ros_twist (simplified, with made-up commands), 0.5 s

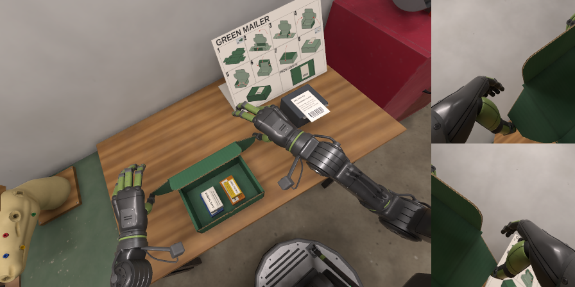R 553 -119 208, 76 14 -64, 63 12 77, 79, tips 12 0 124, 24 93 126, 7 93 125, -10 40 66, -21 39 59. L 595 201 200, 69 -34 -64, -58 28 -77, 78, tips 13 0 124, 21 -93 125, 4 -93 125, -13 -93 122, -27 -95 107. Base. Camera 291 74 729, 46 -15 -88, -58 -80 -17

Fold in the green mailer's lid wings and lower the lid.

right_twist: {linear: {x: -0.046, y: 0.026, z: -0.008}, angular: {x: 0.00, y: -0.01, z: 0.09}}
right_gripper: {position: 0.077}
right_thumb: {thumb_x: 0.006, thumb_y: 0.003, thumb_z: 0.001}
right_index: {index_x: 0.000, index_y: 0.000, index_z: 0.000}
right_middle: {middle_x: 0.000, middle_y: 0.000, middle_z: 0.000}
right_ring: {ring_x: 0.000, ring_y: 0.000, ring_z: 0.000}
right_little: {little_x: 0.000, little_y: 0.000, little_z: 0.000}
left_twist: {linear: {x: -0.050, y: -0.015, z: -0.005}, angular: {x: -0.01, y: -0.01, z: -0.10}}
left_gripper: {position: 0.077}
left_thumb: {thumb_x: 0.006, thumb_y: -0.002, thumb_z: 0.001}
left_index: {index_x: 0.000, index_y: 0.000, index_z: 0.000}
left_middle: {middle_x: 0.000, middle_y: 0.000, middle_z: 0.000}
left_ring: {ring_x: 0.000, ring_y: 0.000, ring_z: 0.000}
left_little: {little_x: 0.000, little_y: 0.000, little_z: 0.000}
cmd_vel: {linear: {x: 0.000, y: 0.000}, angular: {z: 0.000}}
